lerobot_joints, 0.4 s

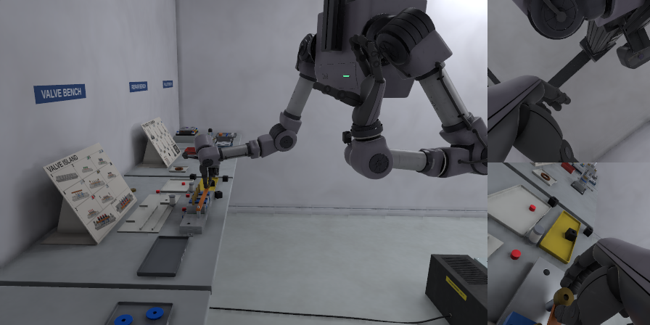R joints 8 15 73 -20 -94 108, 396 -498 87, -1 0 -100, -37 -93 1, 23, tips 13 27 124, 22 65 126, 5 65 126, -12 43 56, -28 40 51. L joints -40 11 137 7 69 5, 245 277 573, 76 -17 62, 61 -13 -78, 96, tips 15 12 123, 26 -105 124, 5 -106 125, -16 -106 122, -40 -102 103. Torso joints 668. Base. Camera 634 948 545, -26 -93 -24, -96 27 1
{"right_j1.pos": 8.5, "right_j2.pos": 15.0, "right_j3.pos": 73.0, "right_j4.pos": -20.5, "right_j5.pos": -94.0, "right_j6.pos": 108.3, "right_grip.pos": 24, "right_thumb_x.pos": 13.3, "right_thumb_y.pos": 27.1, "right_thumb_z.pos": 124.3, "right_index_x.pos": 22.1, "right_index_y.pos": 64.9, "right_index_z.pos": 125.6, "right_middle_x.pos": 5.0, "right_middle_y.pos": 64.9, "right_middle_z.pos": 126.0, "right_ring_x.pos": -11.8, "right_ring_y.pos": 42.6, "right_ring_z.pos": 55.7, "right_little_x.pos": -27.8, "right_little_y.pos": 40.3, "right_little_z.pos": 50.5, "left_j1.pos": -40.1, "left_j2.pos": 11.4, "left_j3.pos": 137.4, "left_j4.pos": 7.4, "left_j5.pos": 68.9, "left_j6.pos": 4.6, "left_grip.pos": 100, "left_thumb_x.pos": 15.0, "left_thumb_y.pos": 12.0, "left_thumb_z.pos": 123.1, "left_index_x.pos": 25.9, "left_index_y.pos": -105.5, "left_index_z.pos": 124.4, "left_middle_x.pos": 5.0, "left_middle_y.pos": -106.2, "left_middle_z.pos": 125.3, "left_ring_x.pos": -16.1, "left_ring_y.pos": -106.3, "left_ring_z.pos": 121.7, "left_little_x.pos": -39.7, "left_little_y.pos": -102.1, "left_little_z.pos": 103.2, "t1.pos": 668.3, "forward.pos": 0.0, "left.pos": 0.0, "turn_left.pos": 0.0}

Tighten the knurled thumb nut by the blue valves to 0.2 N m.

{"right_j1.pos": -5.3, "right_j2.pos": 19.5, "right_j3.pos": 87.2, "right_j4.pos": -17.3, "right_j5.pos": -71.5, "right_j6.pos": 78.1, "right_grip.pos": 38, "right_thumb_x.pos": 14.4, "right_thumb_y.pos": 19.7, "right_thumb_z.pos": 123.9, "right_index_x.pos": 23.2, "right_index_y.pos": 71.2, "right_index_z.pos": 125.6, "right_middle_x.pos": 5.0, "right_middle_y.pos": 71.5, "right_middle_z.pos": 125.0, "right_ring_x.pos": -11.8, "right_ring_y.pos": 41.7, "right_ring_z.pos": 60.7, "right_little_x.pos": -27.8, "right_little_y.pos": 39.3, "right_little_z.pos": 54.5, "left_j1.pos": -40.1, "left_j2.pos": 11.3, "left_j3.pos": 137.4, "left_j4.pos": 7.3, "left_j5.pos": 68.8, "left_j6.pos": 4.6, "left_grip.pos": 100, "left_thumb_x.pos": 15.0, "left_thumb_y.pos": 11.9, "left_thumb_z.pos": 123.1, "left_index_x.pos": 25.9, "left_index_y.pos": -105.4, "left_index_z.pos": 124.4, "left_middle_x.pos": 5.0, "left_middle_y.pos": -106.2, "left_middle_z.pos": 125.3, "left_ring_x.pos": -16.1, "left_ring_y.pos": -106.3, "left_ring_z.pos": 121.7, "left_little_x.pos": -39.7, "left_little_y.pos": -102.0, "left_little_z.pos": 103.2, "t1.pos": 668.3, "forward.pos": 0.0, "left.pos": 0.0, "turn_left.pos": 0.0}
